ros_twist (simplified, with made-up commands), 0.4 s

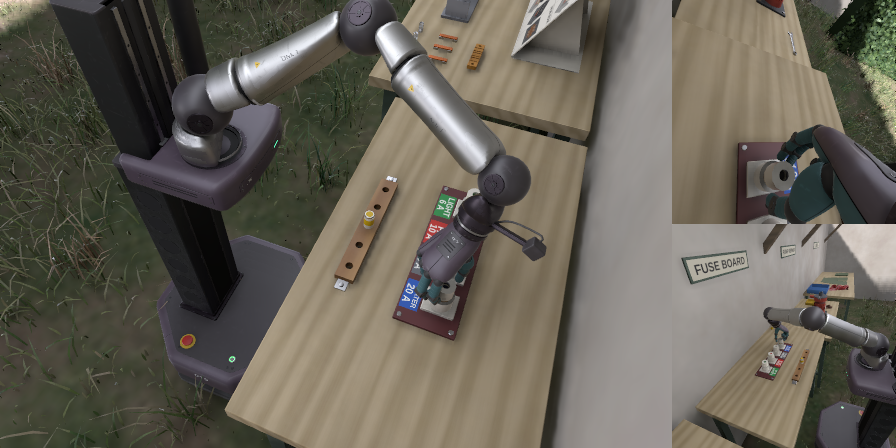R 601 -117 74, 11 15 -98, -57 -80 -19, 43, tips 15 18 124, 23 76 126, 6 76 125, -10 40 65, -22 40 58. Base. Camera 583 -614 848, -22 57 -79, 93 37 0

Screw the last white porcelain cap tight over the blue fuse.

twist: {linear: {x: 0.000, y: -0.001, z: -0.001}, angular: {x: 0.02, y: 0.02, z: 2.11}}
gripper: {position: 0.043}
thumb: {thumb_x: 0.000, thumb_y: 0.000, thumb_z: 0.000}
index: {index_x: 0.000, index_y: 0.000, index_z: 0.000}
middle: {middle_x: 0.000, middle_y: 0.000, middle_z: 0.000}
ring: {ring_x: 0.000, ring_y: 0.000, ring_z: 0.000}
little: {little_x: 0.000, little_y: -0.001, little_z: 0.003}
cmd_vel: {linear: {x: 0.000, y: 0.000}, angular: {z: 0.000}}
